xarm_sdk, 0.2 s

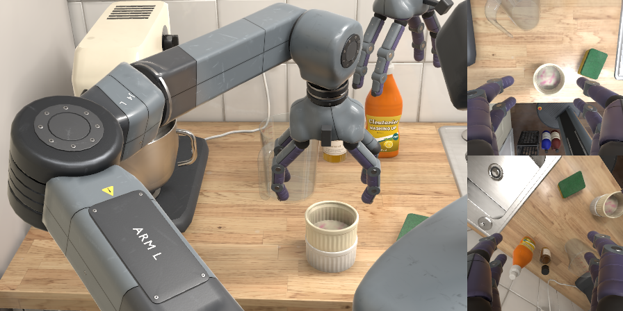R 553 -493 257, 0 0 -100, 0 100 0, 151, tips 22 -87 176, 22 87 176, -22 87 176, -22 -87 176. L 476 -221 165, 12 -13 -98, -73 -68 0, 114, tips 23 66 176, 22 -67 176, -22 -67 176, -22 66 176. Camera -162 462 774, 68 -53 -51, -64 -77 -5
right.set_servo_cartesian([553.0, -492.8, 257.0, 179.9, 0.0, 180.0])
right.set_gripper_position(850)
right.move_thumb(22.1, -87.4, 176.0)
right.move_index(22.1, 87.2, 176.1)
right.move_middle(-22.1, 87.2, 176.1)
right.move_ring(-22.1, -87.2, 176.1)
left.set_servo_cartesian([475.9, -221.0, 164.8, 179.9, -10.3, -46.9])
left.set_gripper_position(638)
left.move_thumb(22.7, 66.3, 175.7)
left.move_index(22.1, -66.5, 176.0)
left.move_middle(-22.1, -66.7, 175.6)
left.move_ring(-22.1, 66.4, 175.8)

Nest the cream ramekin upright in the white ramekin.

right.set_servo_cartesian([553.1, -492.6, 257.1, 180.0, 0.0, 180.0])
left.set_servo_cartesian([476.0, -211.2, 185.1, 179.9, -10.1, -46.9])
left.set_gripper_position(641)
left.move_thumb(22.6, 65.7, 175.7)
left.move_index(22.1, -66.7, 175.7)
left.move_middle(-22.1, -67.1, 175.6)
left.move_ring(-22.1, 66.9, 175.7)
